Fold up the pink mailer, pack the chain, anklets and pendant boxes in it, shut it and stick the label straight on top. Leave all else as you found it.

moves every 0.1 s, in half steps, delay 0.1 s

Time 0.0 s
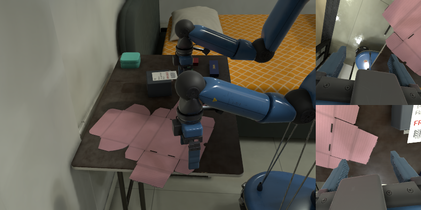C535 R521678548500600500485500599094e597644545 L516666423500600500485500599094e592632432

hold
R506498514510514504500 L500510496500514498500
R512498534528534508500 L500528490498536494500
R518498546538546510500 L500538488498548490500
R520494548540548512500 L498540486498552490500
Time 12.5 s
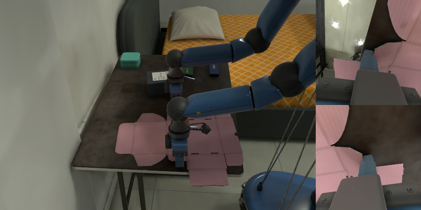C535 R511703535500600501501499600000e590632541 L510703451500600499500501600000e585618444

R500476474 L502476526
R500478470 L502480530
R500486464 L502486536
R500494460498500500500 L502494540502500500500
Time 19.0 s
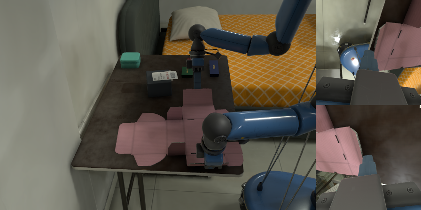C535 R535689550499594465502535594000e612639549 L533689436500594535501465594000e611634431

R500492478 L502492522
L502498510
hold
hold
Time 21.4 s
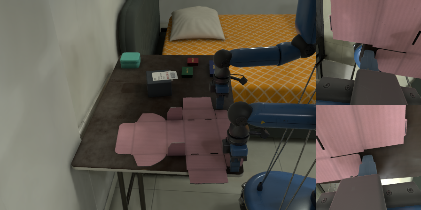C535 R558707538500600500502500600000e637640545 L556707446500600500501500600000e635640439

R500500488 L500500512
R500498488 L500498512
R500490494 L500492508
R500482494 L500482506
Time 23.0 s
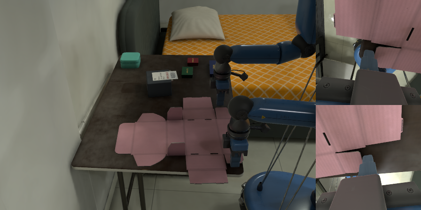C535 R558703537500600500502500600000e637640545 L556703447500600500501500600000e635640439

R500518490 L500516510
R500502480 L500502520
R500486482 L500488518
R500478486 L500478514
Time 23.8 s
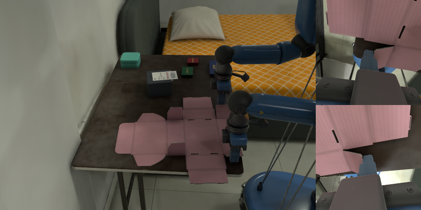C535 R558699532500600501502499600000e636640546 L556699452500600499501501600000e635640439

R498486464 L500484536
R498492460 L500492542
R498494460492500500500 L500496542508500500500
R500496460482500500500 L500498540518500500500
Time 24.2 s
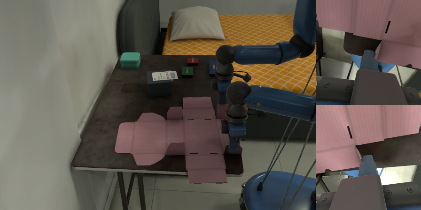C535 R558696525500600500502500600000e635640546 L556696460500600500501500600000e634640441

R500502460476500502500 L502502538524500500500
R500508462474500502500 L502508538526500500500
R500516466476500500500 L502516536524500500500
R500522470482500500500 L500522530518500500500
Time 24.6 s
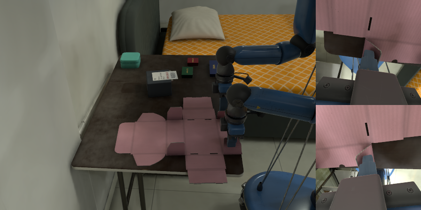C535 R557697516500598482502518598000e635640546 L557698468501598517501483598000e634640440

R500526474490500500500 L500526524510500500500
R500528480 L500528518
R500524488 L500526512
R500520494 L500520508
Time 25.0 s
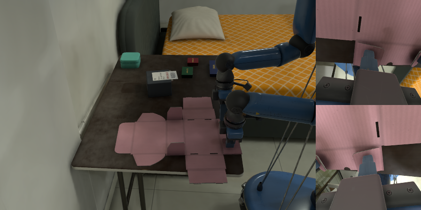C535 R557703511500597476502524597000e635640546 L557703473501597524501476597000e634640441

R500512498 L500510504
R500504500
hold
hold
R500482510502500500500 L500482488498500500500
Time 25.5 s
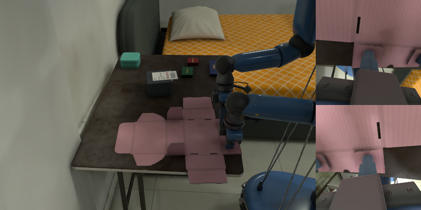C535 R557705510500597476502524597000e634640546 L557705474500597524501476597000e633640441

R500462524508500500500 L500462476492500500500
R500456534518500500500 L500456466482500500500
R502458540526500500500 L500458458472500500500
R502460540528500500500 L500458458472500500500
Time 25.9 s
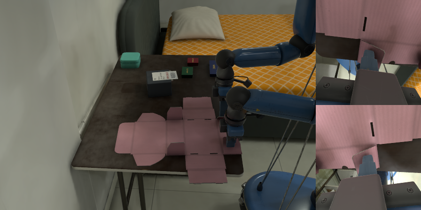C535 R557699515500599483502517599000e635640546 L557699469500599517501483599000e634640441

R500462536524498500500 L500458464476502500500
R494462522514490500500 L500462478486514500500
R488464504502480502540 L500468490496526500540
R478476486494462506540 L500482498500542500540
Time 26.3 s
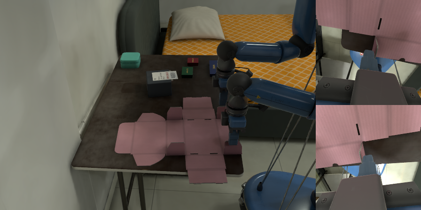C535 R557690522499600499498501600000e633640546 L557690462500600500506500600000e633640441

R470490474492448508540 L500494504500556500540
R468494470492442510540 L500500508500562500540
R468496470490440510540 L500502508500564498540
R468496470490440510540 L502500508500564498540
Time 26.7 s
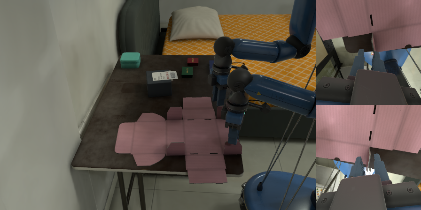C535 R551686518495600493463504593033e630641545 L557687462500600500544500590027e633640441

R468494468490440510532 L502500508500562500540
R470494468490440510500 L502500508500562500528
R470494470490440510500 L500500506500562500500
R470496470492442510500 L500500506500562500500
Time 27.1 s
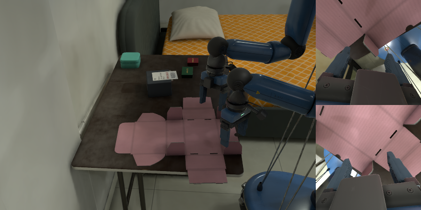C535 R544685511493598483425506566079e624640543 L557687464500600500581500559084e633640442

R470496470492442510500 L500500506500562500500
R472494468490440510500 L500500508500562500500
R472498464486444510500 L502500508500558500500
R478516444472458510500 L502500504500536500500
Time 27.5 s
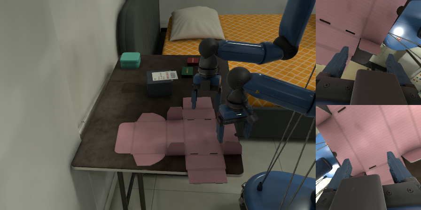C535 R537684504496596473403503525079e616640541 L557687465500600500599500515084e632640442

R486534424460472508500 L500500500500512500500
R494536428460486504500
R500530446468498502500 L500498500
R500516472482502500500
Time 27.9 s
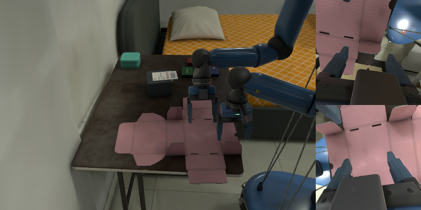C535 R534690490500586450400500501079e611639540 L557688466500600500600500498084e633640442

R502504492
R502500500498500500500
hold
R500500500
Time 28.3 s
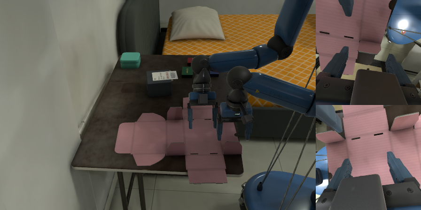C535 R534692486499582443400500501079e611639540 L557687466500600500600500498084e633640442

R500504496 L500506500
R498528480 L502532502
R498552464 L502556502
R498552468 L500560500
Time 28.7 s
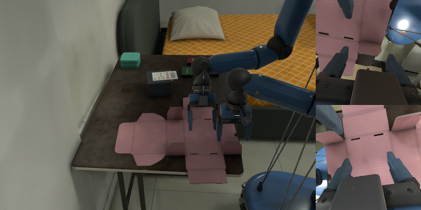C535 R534695484499582443400500502079e611639539 L557691466500600500600500499084e633640442

R498544480 L498552498
R500538490 L494530500
R500532496 L490506500
R502530500 L488498500
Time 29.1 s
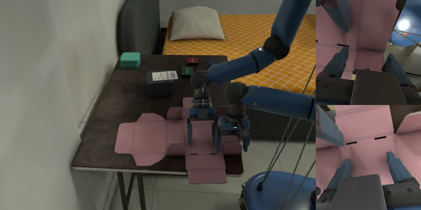C535 R533704479499582442400500501079e607638537 L557701466500600500600500499084e633640442

L486498500
L484492498
L482482498
L476476500
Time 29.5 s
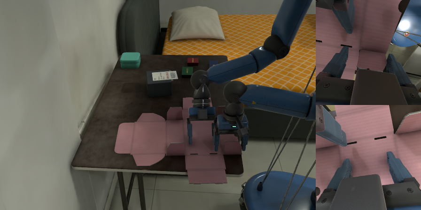C535 R533704479499581442400500501079e607637537 L555700466500600500600500499085e631639443

L470474500
L460476500
L452480500
L446484502
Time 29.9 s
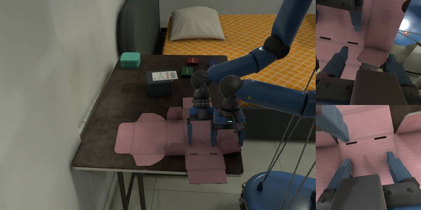C535 R533704479499581442400500502079e606637537 L551694466501600499600499499086e626638444

L444490502
L444500502
L446508500
R504530498 L450516500
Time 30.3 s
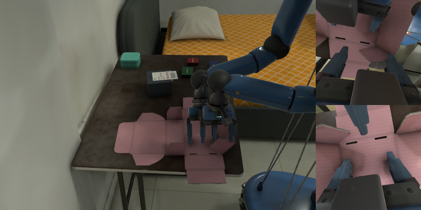C535 R533704479499581442400500502079e606637537 L542690467502600499600498499086e617636446

L458518500
L460520500
L476522500
L488520500
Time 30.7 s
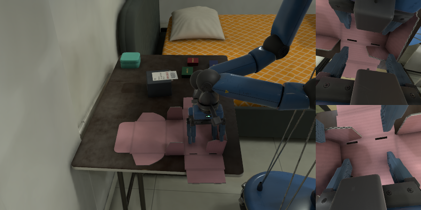C535 R533704479500581442400500500079e606637537 L535690467502600499600498498084e610633447

hold
hold
L512510500
L524500500
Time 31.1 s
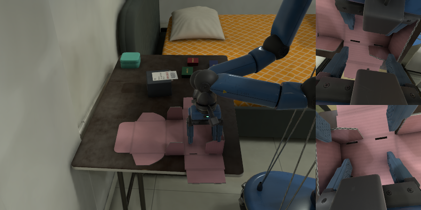C535 R533704479500581442400500500079e606637537 L533690467501600499600499498084e609632447

L518488502
L502476504
L470472502
L434476500
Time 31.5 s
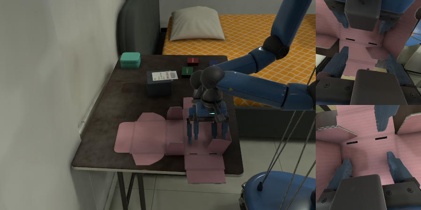C535 R533704479500581442400500500079e606637537 L537687468500600499600500498084e613634447

L404488498
L392502496
L404526494
L426548494
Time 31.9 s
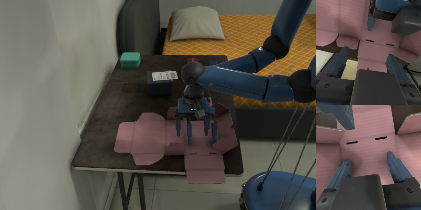C535 R533704479500581442400500500079e606637537 L519683468500600500600500499084e596626450

L458556496
L484550500
L496532500
hold
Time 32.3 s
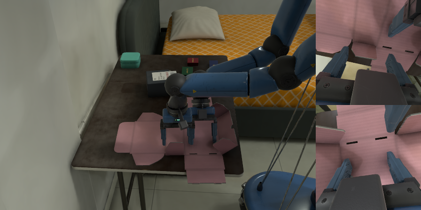C535 R533704479500581442400500500079e606637537 L510693467500600500600500499084e585617451

hold
hold
hold
L496506498
L492508498
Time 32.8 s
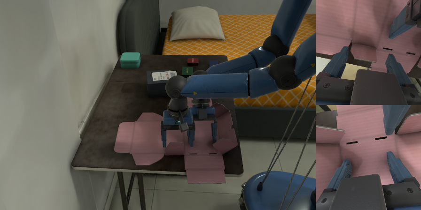C535 R533704479500581442400500500079e606637537 L510695467499600500600501499084e585617451

L490508498
hold
hold
L492528498500502498500
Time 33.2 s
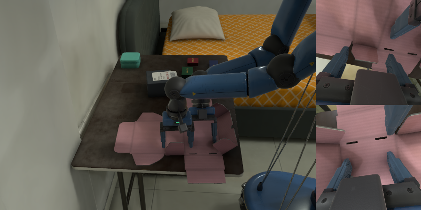C535 R533704479500581442400500500079e606637537 L509695467500600500600500499084e584616451

L492548498500504498500
L498534498
L506512498
L508504498
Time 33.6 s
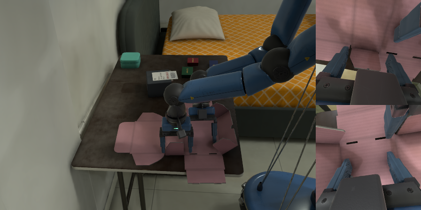C535 R533704479500581442400500500079e606637537 L509701467500600499600500497084e580611452

L506500498
L508494498
L512486498
L520482498
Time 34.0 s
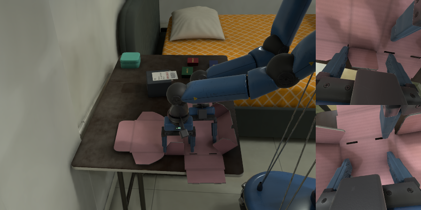C535 R533704479500581442400500500079e606637537 L510700467499600500600501497085e584616451

L528480498
L536482498500500492500
L542486498500500488500
L548492498500500486500
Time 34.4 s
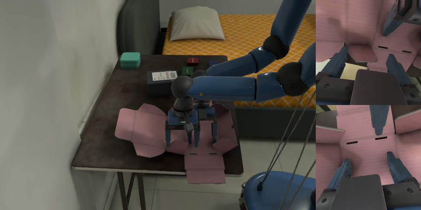C535 R533704479500581442400500500079e606637537 L514694467499600500600501497086e592622450

L552498498500500484500
L552506498500500482500
L548514498500500482500
L536520498
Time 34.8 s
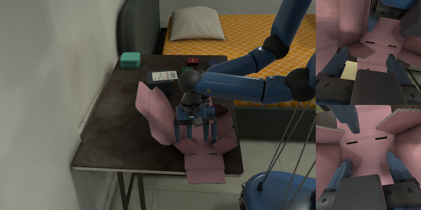C535 R533704479500581442400500500079e606637537 L523689467504600500600496497085e598626449

L520522498500502486500
L510524498
hold
L508524498500500490500
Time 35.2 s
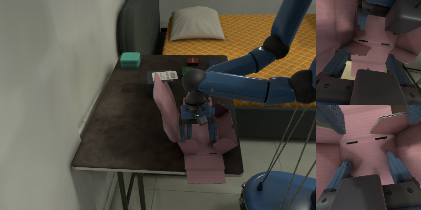C535 R533704479500581442400500500079e606637537 L526688467506600500600494497084e600627449

hold
L512524498
R504526500504504500460 L514524498
R502504504504504500460 L512524498
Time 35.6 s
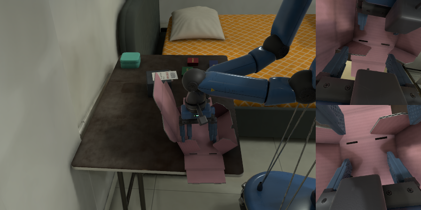C535 R533704479500581442400500500079e606637537 L527688467506600499600494497084e600628449

R502474514504506498460
R498438540512504500500
R500418568520502500460
R508420578522514498500
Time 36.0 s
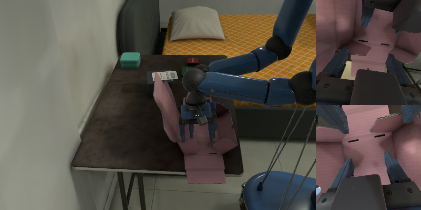C535 R533698483498584446400500503061e610638538 L527688467506600500600494497084e601628449

R514432578520528500500
R524460562514542500500
R528482546506556502500
R530492540502560504500
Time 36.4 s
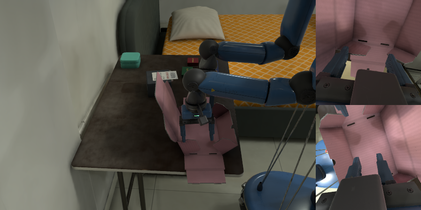C535 R537683499488591459403498523036e620640542 L527688467506600499600494497084e601628449

R532494540502560504500
R532494540502562504500
R532492540502560506500
R532492542502560506500
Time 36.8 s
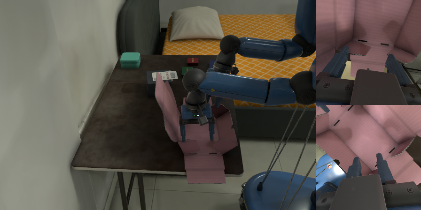C535 R544681508468590471424494565036e638640547 L527688467506600499600494497084e601628449

R532494540500560506500
R532502532496558512500
R530510522492554522500
R526518512488544530500
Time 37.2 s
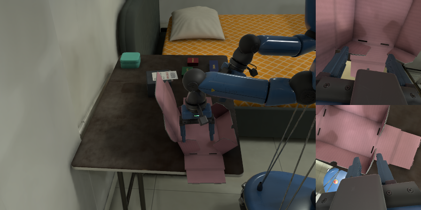C535 R552679517453587489461491592036e653637554 L527688467506600499600494497084e601628449

R522524504486536534500
R520524500486532534500
R520522498486530532500
R516518500488524528500
